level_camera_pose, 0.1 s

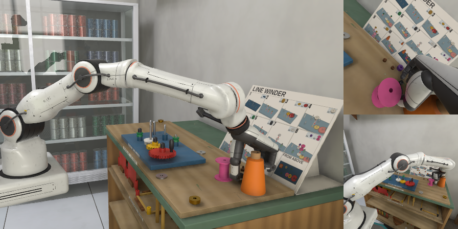R 238 376 878, -1 100 0, 83 0 56, 14, tips 24 41 155, 25 91 156, 9 61 105, -14 57 94, -30 56 84. Base. Camera 389, 0 20 98, 100 -2 0
R559594469499600500583500556014t500500500i500500500m500500500r500500500l500500500 B500500500

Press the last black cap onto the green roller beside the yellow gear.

R559594469500600500583500556014i499501500
